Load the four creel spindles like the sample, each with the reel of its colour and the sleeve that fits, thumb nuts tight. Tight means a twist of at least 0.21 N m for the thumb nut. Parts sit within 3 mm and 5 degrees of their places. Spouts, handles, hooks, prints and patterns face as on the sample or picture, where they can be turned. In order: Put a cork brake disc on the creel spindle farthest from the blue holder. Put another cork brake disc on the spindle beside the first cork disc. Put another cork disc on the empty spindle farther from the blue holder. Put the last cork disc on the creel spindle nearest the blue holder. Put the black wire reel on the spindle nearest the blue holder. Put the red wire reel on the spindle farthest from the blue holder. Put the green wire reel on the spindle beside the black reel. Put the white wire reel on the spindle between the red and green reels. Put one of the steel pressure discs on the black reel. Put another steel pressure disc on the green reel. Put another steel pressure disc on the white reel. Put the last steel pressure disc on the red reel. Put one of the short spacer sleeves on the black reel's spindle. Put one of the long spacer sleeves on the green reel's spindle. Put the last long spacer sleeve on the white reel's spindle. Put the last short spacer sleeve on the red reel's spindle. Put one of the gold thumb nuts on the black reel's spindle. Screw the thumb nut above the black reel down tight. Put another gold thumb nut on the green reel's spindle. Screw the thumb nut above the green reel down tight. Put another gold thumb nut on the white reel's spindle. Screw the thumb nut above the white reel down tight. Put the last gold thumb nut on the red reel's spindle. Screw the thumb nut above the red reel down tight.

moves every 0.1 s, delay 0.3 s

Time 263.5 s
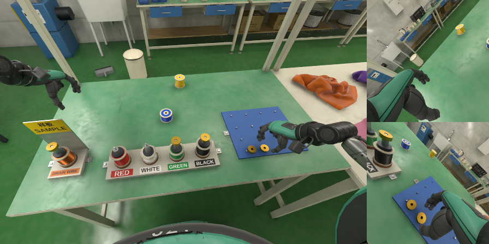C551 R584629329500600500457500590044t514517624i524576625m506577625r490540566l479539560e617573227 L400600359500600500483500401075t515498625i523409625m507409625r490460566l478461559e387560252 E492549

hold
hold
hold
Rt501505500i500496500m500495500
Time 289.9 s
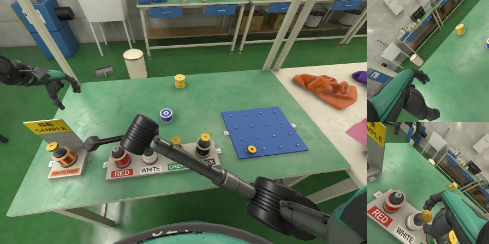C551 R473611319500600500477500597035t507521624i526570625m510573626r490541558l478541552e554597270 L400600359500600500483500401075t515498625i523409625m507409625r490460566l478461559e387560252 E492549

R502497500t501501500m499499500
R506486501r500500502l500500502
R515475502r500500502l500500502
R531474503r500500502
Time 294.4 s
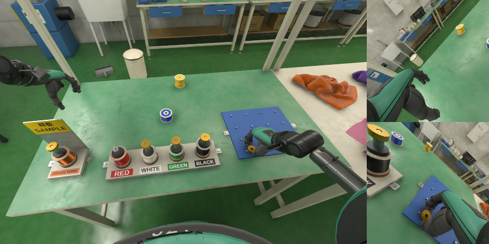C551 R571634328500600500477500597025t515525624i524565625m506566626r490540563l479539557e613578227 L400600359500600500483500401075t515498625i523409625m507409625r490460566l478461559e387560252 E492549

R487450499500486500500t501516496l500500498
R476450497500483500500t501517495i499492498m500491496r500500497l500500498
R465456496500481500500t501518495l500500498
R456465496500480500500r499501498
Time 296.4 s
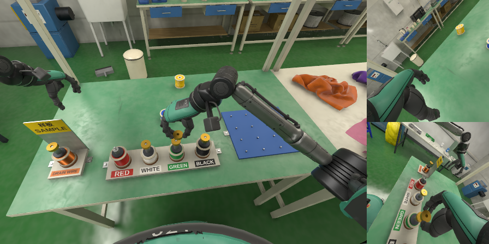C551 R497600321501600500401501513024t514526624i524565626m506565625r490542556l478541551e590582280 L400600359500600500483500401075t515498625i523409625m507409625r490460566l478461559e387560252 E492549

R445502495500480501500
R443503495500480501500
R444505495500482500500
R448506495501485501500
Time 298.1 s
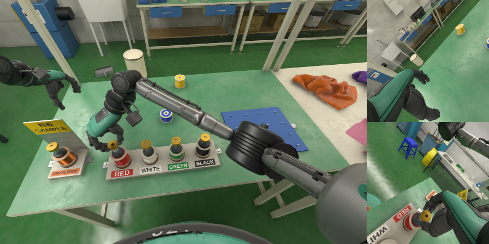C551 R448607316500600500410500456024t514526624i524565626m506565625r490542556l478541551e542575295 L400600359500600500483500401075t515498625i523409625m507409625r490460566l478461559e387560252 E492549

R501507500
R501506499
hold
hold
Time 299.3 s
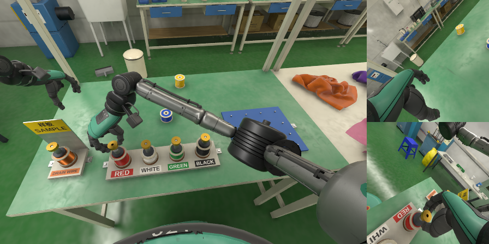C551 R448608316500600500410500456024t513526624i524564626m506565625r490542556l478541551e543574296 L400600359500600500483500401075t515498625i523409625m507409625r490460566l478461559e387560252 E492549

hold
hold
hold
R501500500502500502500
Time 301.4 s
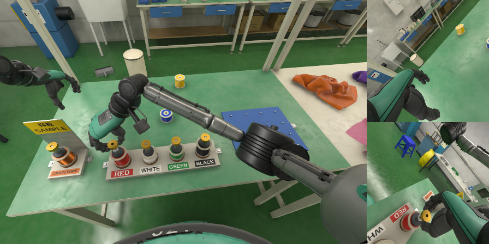C551 R449606316491599507411495456024t514526624i524564625m507565625r490542556l478541551e548577295 L400600359500600500483500401075t515498625i523409625m507409625r490460566l478461559e387560252 E492549

R499504500
R499503500
R500502500
R500501500
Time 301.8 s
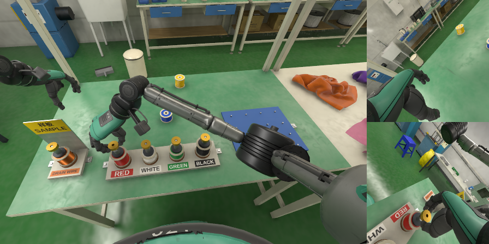C551 R449608315491599507411495456024t514526624i524564625m507565625r490542556l478541551e549577294 L400600359500600500483500401075t515498625i523409625m507409625r490460566l478461559e387560252 E492549

hold
Rt502518496m499492498
hold
hold
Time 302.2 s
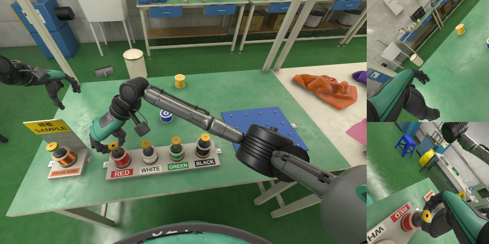C551 R448609315491599507411495456024t514526624i524564625m507565625r490542556l478541551e548578294 L400600359500600500483500401075t515498625i523409625m507409625r490460566l478461559e387560252 E492549

R501501500
R501502500
R501503500
R500502500
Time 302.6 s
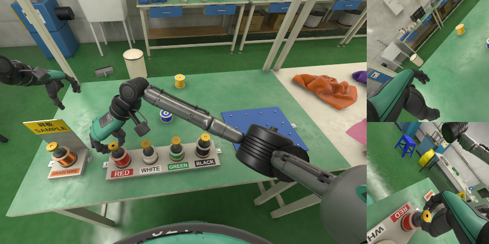C551 R449609315491599507411495456024t514526624i524564625m506565626r490542556l478541551e548578294 L400600359500600500483500401075t515498625i523409625m507409625r490460566l478461559e387560252 E492549

hold
hold
Rt501513496i499493498m500493497
Rt500504499i500498499m500498499
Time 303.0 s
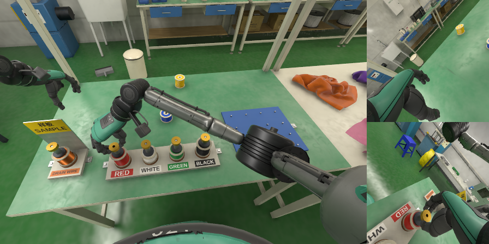C551 R449610316491599507411495456024t515526625i524565625m506565626r490542556l478541551e549578294 L400600359500600500483500401075t515498625i523409625m507409625r490460566l478461559e387560252 E492549

Rt500499500i500501500m500501500
Rt500499500i500501500
Rt500498500i500502500m500502500
Rt500498500i500502500m500503500
Rt500495500i500506500m500507500r500499501l500499501
Ri500507500m500507500r500497503l501498503
R500500499r500498506l500498505
Rm500502499l500499503
R500500500499500500500r500500503l500500502
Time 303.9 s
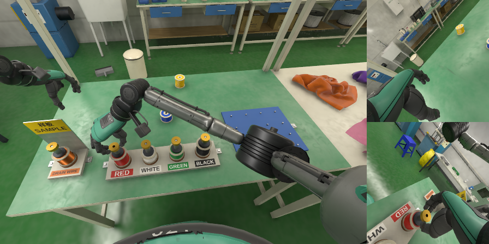C551 R449610316491599507411495456032t514522625i524569625m506570626r490542556l478541551e549578294 L400600359500600500483500401075t515498625i523409625m507409625r490460566l478461559e387560252 E492549

R500500500498500497500r500500502l501500502
R500499501497500495500r500500502
R499499501496500494500r500500502l500500502
R499499502496500494500r500500502l500500502
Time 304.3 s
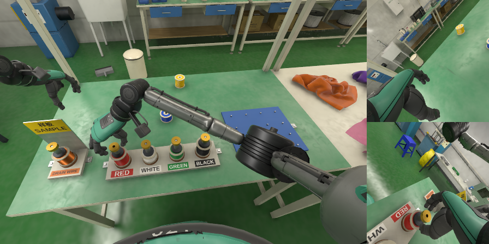C551 R449610315491599506411495456040t514519625i524574625m506574625r490540562l478539555e548578294 L400600359500600500483500401075t515498625i523409625m507409625r490460566l478461559e387560252 E492549

R499499500497500496500r500500502
R500499500l500500502
Rr500500501
hold
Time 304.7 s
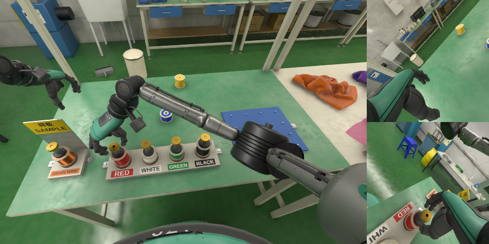C551 R449610316498600501410499456041t514519625i524574625m506575625r490540564l478539558e545575295 L400600359500600500483500401075t515498625i523409625m507409625r490460566l478461559e387560252 E492549

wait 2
R499500500
R496501498
R493501496
R493501491
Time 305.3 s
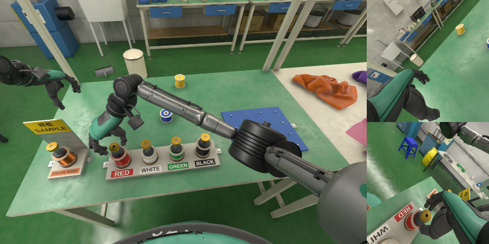C551 R449610316500600500410500456041t514519625i524574625m506575625r490540566l478539560e544575295 L400600359500600500483500401075t515498625i523409625m507409625r490460566l478461559e387560252 E492549

R495501487t501501500
R491500484e498498501
R486500485t503507499e495491505
R481500490t502511499e490486507
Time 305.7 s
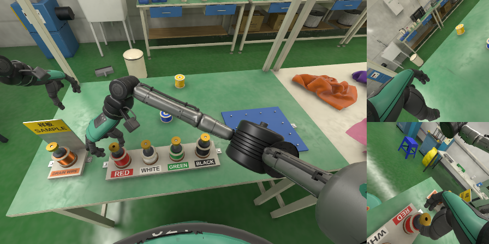C551 R446610314500600500410500456045t513515625i524574625m506575625r490540566l478539560e542575295 L400600359500600500483500401075t515498625i523409625m507409625r490460566l478461559e387560252 E492549

R479500496t498515499e486485507
R482500504t494516498e486485507
R488500512t491513498e490486506
R499500517t491506499e497487507
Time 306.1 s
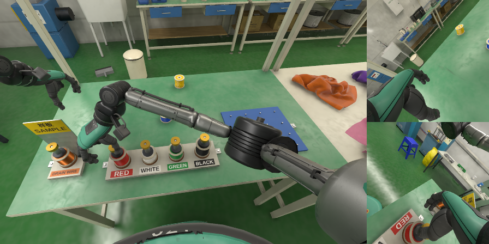C551 R441611309500600500410500456047t522512625i524574625m506575625r490540566l478539560e540573297 L399600359500600500483500401075t515498625i523409625m507409625r490460566l478461559e387560253 E492549

R508500518t494501500e505488509
R516500514t498495501e513490510
R520501510t500490502e518495508
R521501503t503485503
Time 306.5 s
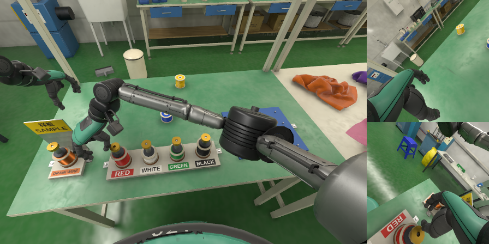C551 R438610313500600500410500456030t514529622i524574625m506575625r490540566l478539560e537567299 L400600359500600500483500401075t515498625i523409625m507409625r490460566l478461559e388560252 E492549

R519502495t506483503
R512501486t510486502
R503500482t510493501
R492499483t507498500
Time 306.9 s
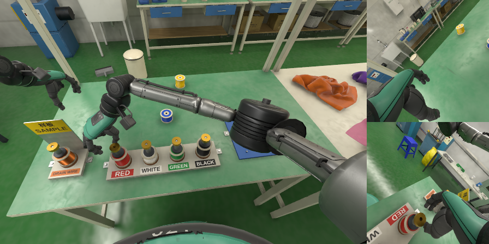C551 R445611316500600500410500456040t508519624i524574625m506575625r490540566l478539560e545565302 L400600359500600500483500401075t515498625i523409625m507409625r490460566l478461559e388560252 E492549

R485500487t502502500
R482500492t499505500
R481500498t496509500e482492501
R484500505500500500500t493512500e484488503
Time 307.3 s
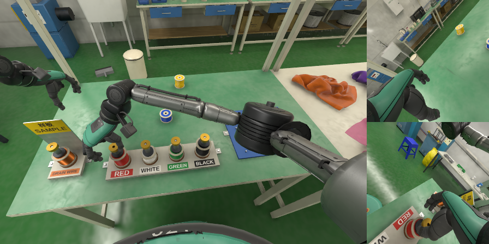C551 R444611311500600500410500456049t519510625i524574625m506575625r490540566l478539560e545566302 L400600359500600500483500401075t515498625i523409625m507409625r490460566l478461559e387560253 E492549

R490500512t492511499e488487504
R498500518t490508499e496488505
R507500520t488502499e504488506
R516501517t489497500e512493506
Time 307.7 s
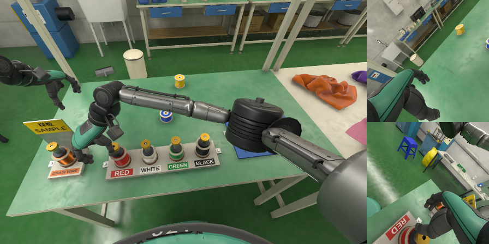C551 R438611310500600500410500456038t523522625i524574625m506575625r490540566l478539560e538563302 L400599359500600500483500401075t515498625i523409625m507409625r490460566l478461559e387560253 E492549

R522501513t491491501
R523502505t497486502
R519502497t502483503
R511501488t506487502
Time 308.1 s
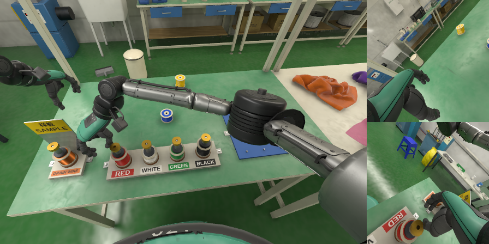C551 R441610315500600500410500456026t509533622i524574625m506575625r490540566l478539560e540560304 L400600359500600500483500401075t515498625i523409625m507409625r490460566l478461559e388560252 E492549

R502500484t508493501
R492499484t508498500
R486500486t507502500
R481500491t505506500
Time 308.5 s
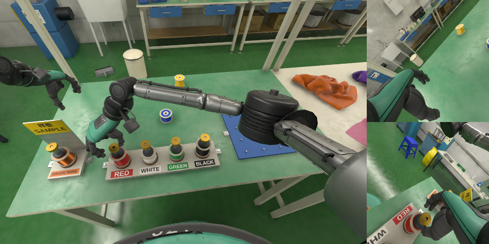C551 R446611313500600500410500456045t509514624i524574625m506575625r490540566l478539560e546561304 L400600359500600500483500401075t515498625i523409625m507409625r490460566l478461559e387560252 E492549

R480500496t502512500
R483499504t497516500e483493499
R489500512t494515499e488490502
R498500518t489513499e495489504
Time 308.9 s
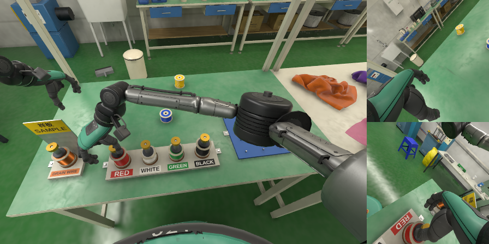C551 R441611309500600500410500456053t522506624i524574625m506575625r490540566l478539560e543561304 L399600359500600500483500401075t515498625i523409625m507409625r490460566l478461559e387560252 E492549

R507500520t490506499e502493504
R516501518t490500500e511497504
R521501513t492493501
R522502505t495486503
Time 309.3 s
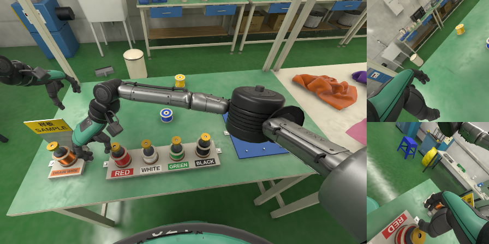C551 R438611312500600500410500456031t520528623i524574625m506575625r490540566l478539560e539558304 L400600359500600500483500401075t515498625i523409625m507409625r490460566l478461559e388560253 E492549

R521502498t500480504
R515503496t504479504
Rt509485502
Rt509493501
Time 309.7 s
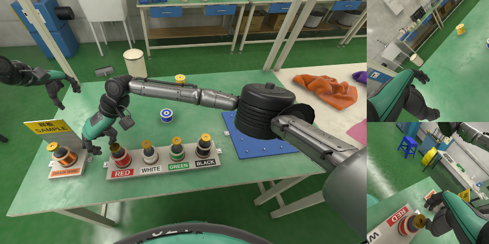C551 R444610316500600500410500456028t504532621i524574625m506575625r490540566l478539560e544557305 L400600359500600500483500401075t515498625i523409625m507409625r490460566l478461559e388560252 E492549

Rt505502500
Rt503506500
hold
hold
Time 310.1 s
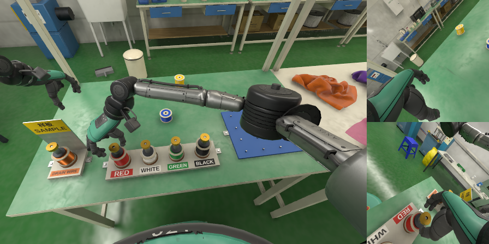C551 R446611315500600500410500456047t513512625i524574625m506575625r490540566l478539560e547558306 L400600359500600500483500401075t515498625i523409625m507409625r490460566l478461559e387560253 E492549

Rt500503499
R500499501t500503499
Rt500503499
Rt500503500
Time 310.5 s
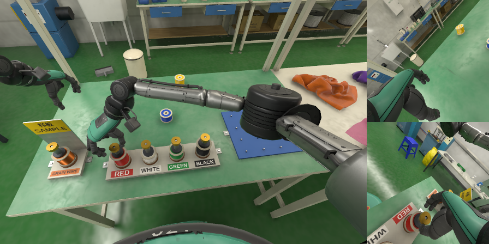C551 R447611315500600500410500456042t515517625i524574625m506575625r490540566l478539560e547558306 L400600359500600500483500401075t515498625i523409625m507409625r490460566l478461559e387560252 E492549

Rt500503500
hold
R499500495t499504500
R499500489
R495500484
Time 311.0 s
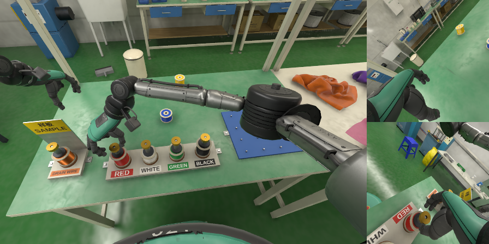C551 R447611315500600500410500456041t515518624i524574625m506575625r490540566l478539560e547558306 L400600359500600500483500401075t515498625i523409625m507409625r490460566l478461559e387560252 E492549

R489500483
R482499485t502509499
R478499491t501513499
R478500500t497516498e479494498
